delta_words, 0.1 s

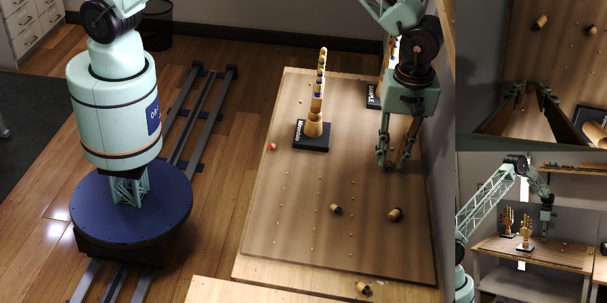R 426 860 1019, 0 100 0, -99 0 16, 31. Base. Camera 917, 0 64 77, 100 0 0

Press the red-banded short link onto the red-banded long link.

R right 1 down 15 tipaway 0 close 3 B500500500
